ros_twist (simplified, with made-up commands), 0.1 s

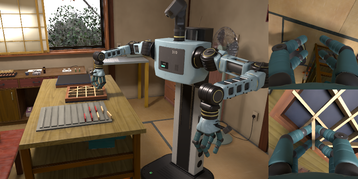R 296 -517 68, 8 2 -100, 34 -94 1, 0, tips 19 -7 129, 19 8 130, -19 8 130, -19 -7 130. L 424 482 89, 0 5 -100, 99 -14 0, 24, tips 19 20 131, 19 -20 131, -19 -20 130, -19 21 131. Base. Camera 1133 915 587, -60 -74 -31, -77 63 0

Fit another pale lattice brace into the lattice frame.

right_twist: {linear: {x: 0.000, y: 0.000, z: 0.000}, angular: {x: 0.00, y: 0.00, z: 0.00}}
right_gripper: {position: 0.000}
right_thumb: {thumb_x: 0.000, thumb_y: 0.000, thumb_z: 0.000}
right_index: {index_x: 0.000, index_y: 0.000, index_z: 0.000}
right_middle: {middle_x: 0.000, middle_y: 0.000, middle_z: 0.000}
right_ring: {ring_x: 0.000, ring_y: 0.000, ring_z: 0.000}
left_twist: {linear: {x: 0.000, y: 0.000, z: 0.000}, angular: {x: 0.00, y: 0.00, z: 0.00}}
left_gripper: {position: 0.024}
left_thumb: {thumb_x: 0.000, thumb_y: 0.000, thumb_z: 0.000}
left_index: {index_x: 0.000, index_y: 0.000, index_z: 0.000}
left_middle: {middle_x: 0.000, middle_y: 0.000, middle_z: 0.000}
left_ring: {ring_x: 0.000, ring_y: 0.000, ring_z: 0.000}
cmd_vel: {linear: {x: 0.000, y: 0.000}, angular: {z: 0.00}}
